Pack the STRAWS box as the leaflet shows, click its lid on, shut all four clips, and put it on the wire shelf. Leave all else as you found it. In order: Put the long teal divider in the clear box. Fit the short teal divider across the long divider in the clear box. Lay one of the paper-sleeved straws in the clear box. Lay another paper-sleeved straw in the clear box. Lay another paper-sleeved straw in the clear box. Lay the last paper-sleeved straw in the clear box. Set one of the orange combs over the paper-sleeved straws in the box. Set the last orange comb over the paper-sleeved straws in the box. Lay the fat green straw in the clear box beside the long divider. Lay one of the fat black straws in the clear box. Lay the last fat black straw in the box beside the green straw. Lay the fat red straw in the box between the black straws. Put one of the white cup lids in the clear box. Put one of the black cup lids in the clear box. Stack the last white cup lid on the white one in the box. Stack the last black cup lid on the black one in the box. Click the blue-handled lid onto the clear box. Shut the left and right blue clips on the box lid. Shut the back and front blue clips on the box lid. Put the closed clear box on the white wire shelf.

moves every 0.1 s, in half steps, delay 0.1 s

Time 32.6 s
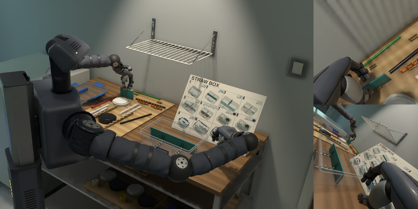C525 R576698577484587547470450581026t515526624i524567625m506567625r490540566l478539559e528677497 L464711742500600500442500418016t515469624i524438625m507439625r490460566l478461560e378657686

L502514498t500496500i500505500m500505500
Lt500497500i500504500m500505500
L500500500t500497500i500505500m500505500
Lt500497500i500505500m500505500
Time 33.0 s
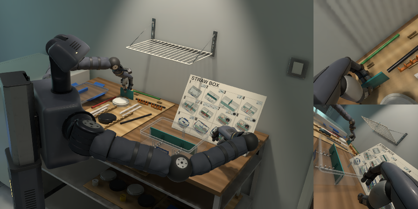C525 R576698577484587547470450581026t515526624i524567625m506567625r490540566l478539559e528677497 L464712742500600500443500418008t515466624i524443625m507444625r490460566l478461560e378657686

Lt500496500i500505500m500505500
Lt500496500i500505500m500505500
L500498500t500498500i500504500m500501500
L500486500t500494498i499502499m499503498l500499499
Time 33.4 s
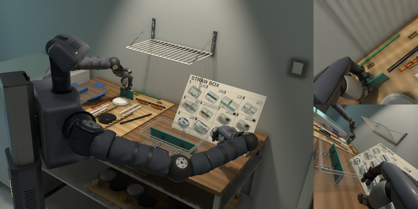C525 R576698577484587547470450581026t515526624i524567625m506567625r490540566l478539559e528677497 L464712742500600500443500418002t515464625i524447626m507448626r490460566l478461560e378657686

L500472500t501487495i498505497m499506496r500500497l501500498
L500456498500506500500t502481493i498507496m499509495l501499497
L501444492500514500500t502483493r500500497
L506430479500524500500i498509497r500500497l501500497
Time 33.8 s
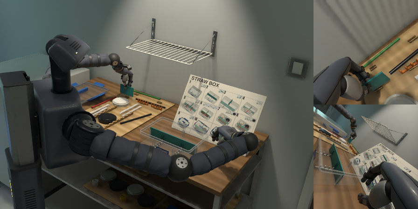C525 R576698577484587547470450581026t515526624i524567625m506567625r490540566l478539559e528677497 L464701740501600500437501423000t515462624i524448625m507448625r490460563l479460557e377655686

L512426461500532500500i498508497m499509496r500500497l500500498
L521440436500536500500l500500498
L529460415500534500500r500500497l500500498
L532482405498532502500
